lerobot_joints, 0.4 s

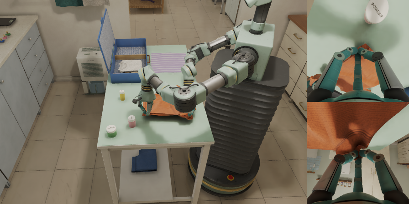R joints 60 -15 -85 91 87 -69 -60, 254 339 907, -25 65 -72, -96 -8 26, 3, tips 0 -6 148, 9 7 148, -9 7 148. L joints 79 62 -86 98 115 -111 -97, 474 415 906, -3 12 -99, 98 17 -1, 1, tips 0 9 148, 8 -4 149, -7 -4 149. Torso joints 378. Base. Camera 55 1318 1855, 29 -69 -66, -92 -38 -1
{"right_j1.pos": 60.3, "right_j2.pos": -15.3, "right_j3.pos": -85.1, "right_j4.pos": 90.9, "right_j5.pos": 87.4, "right_j6.pos": -68.8, "right_j7.pos": -59.8, "right_grip.pos": 2, "right_thumb_x.pos": 0.0, "right_thumb_y.pos": -5.8, "right_thumb_z.pos": 148.1, "right_index_x.pos": 8.9, "right_index_y.pos": 6.9, "right_index_z.pos": 147.8, "right_middle_x.pos": -9.0, "right_middle_y.pos": 6.8, "right_middle_z.pos": 148.0, "left_j1.pos": 79.4, "left_j2.pos": 61.8, "left_j3.pos": -85.7, "left_j4.pos": 98.4, "left_j5.pos": 115.5, "left_j6.pos": -110.9, "left_j7.pos": -97.3, "left_grip.pos": 1, "left_thumb_x.pos": 0.0, "left_thumb_y.pos": 8.8, "left_thumb_z.pos": 148.4, "left_index_x.pos": 8.4, "left_index_y.pos": -4.0, "left_index_z.pos": 148.7, "left_middle_x.pos": -6.9, "left_middle_y.pos": -3.9, "left_middle_z.pos": 149.4, "t1.pos": 377.7, "forward.pos": 0.0, "left.pos": 0.0, "turn_left.pos": 0.0}

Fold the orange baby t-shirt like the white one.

{"right_j1.pos": 63.5, "right_j2.pos": -13.7, "right_j3.pos": -84.8, "right_j4.pos": 93.9, "right_j5.pos": 89.8, "right_j6.pos": -71.1, "right_j7.pos": -56.7, "right_grip.pos": 0, "right_thumb_x.pos": 0.0, "right_thumb_y.pos": 6.1, "right_thumb_z.pos": 141.6, "right_index_x.pos": -2.6, "right_index_y.pos": -2.2, "right_index_z.pos": 140.7, "right_middle_x.pos": 3.0, "right_middle_y.pos": -2.1, "right_middle_z.pos": 140.7, "left_j1.pos": 81.7, "left_j2.pos": 58.9, "left_j3.pos": -88.4, "left_j4.pos": 97.8, "left_j5.pos": 117.2, "left_j6.pos": -115.5, "left_j7.pos": -92.6, "left_grip.pos": 0, "left_thumb_x.pos": 0.0, "left_thumb_y.pos": -3.2, "left_thumb_z.pos": 142.4, "left_index_x.pos": -6.4, "left_index_y.pos": 4.4, "left_index_z.pos": 140.0, "left_middle_x.pos": 9.5, "left_middle_y.pos": 5.7, "left_middle_z.pos": 140.2, "t1.pos": 377.7, "forward.pos": 0.0, "left.pos": 0.0, "turn_left.pos": 0.0}
